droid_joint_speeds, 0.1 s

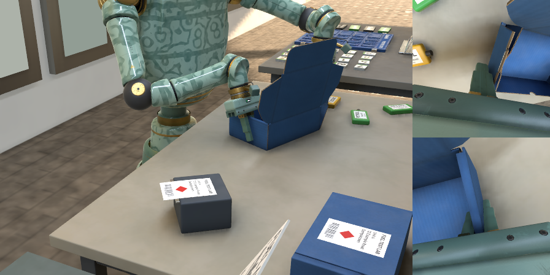R joints 41 16 -61 105 57 -118 104, 456 -51 25, 39 0 -92, -1 -100 0, 9. L joints 56 51 -52 110 114 -120 89, 447 254 124, 0 -11 -99, -1 -99 11, 0. Torso joints 329. Base. Camera 1364 -1011 589, -70 60 -40, 65 76 0

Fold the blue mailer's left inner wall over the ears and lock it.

[0.00, 0.00, 0.00, 0.00, 0.00, 0.00, 0.00, 0.94, -0.25, -0.18, 0.16, -0.05, -0.16, 0.42, -0.24, 0.86, 0.000, 0.000, 0.000, 0.00]
